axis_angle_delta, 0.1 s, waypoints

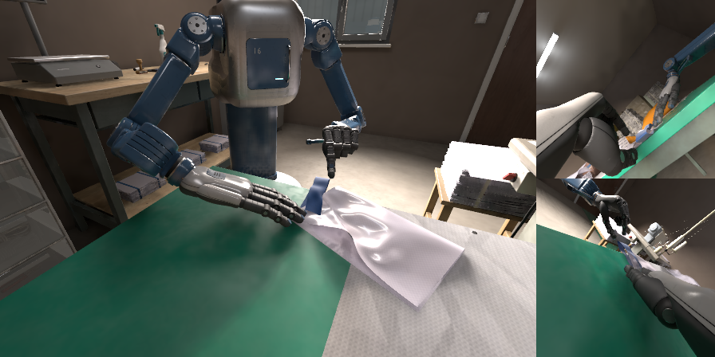R 735 -257 658, 18 15 -97, 19 96 18, 42, tips 79 147 106, 38 203 137, 6 218 145, -25 206 139, -57 174 121. L 618 50 730, 77 -41 -49, -36 34 -87, 16, tips 21 -40 177, 21 -92 178, 9 -62 106, -14 -57 94, -31 -56 84. Camera 1182 -334 1062, -83 27 -49, 31 95 0

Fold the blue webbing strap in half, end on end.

right position: -0.1 -0.2 -0.6; rotation: -0.94 0.35 -0.04 2.2; gripper: 2.7; thumb: 0.0 0.0 0.0; index: 0.0 -0.1 0.1; middle: 0.1 -0.8 0.9; ring: 0.0 0.0 0.0; little: 0.0 0.1 0.0
left position: 0.3 -0.3 0.0; rotation: 0.30 0.91 -0.27 0.2; gripper: 1.7; thumb: 0.0 0.0 0.0; index: 0.0 -0.1 0.0; middle: 0.0 0.0 0.0; ring: 0.0 0.0 0.0; little: 0.1 0.0 0.0
